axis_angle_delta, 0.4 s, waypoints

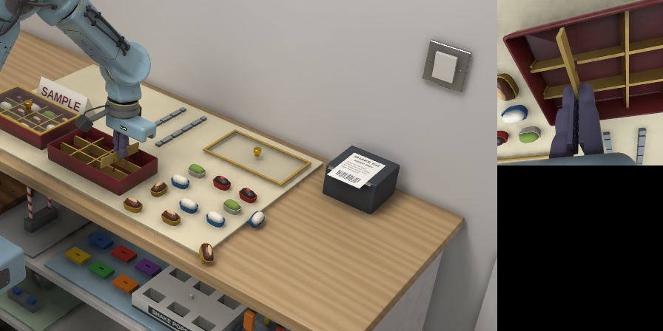R 420 -143 950, -9 0 -100, 0 100 0, 2. Camera -643 -1139 1850, 71 45 -54, 58 -81 8

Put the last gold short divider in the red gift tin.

position: 0.0 0.0 -0.9; rotation: 0.02 -1.00 0.00 4.1; gripper: 0.0
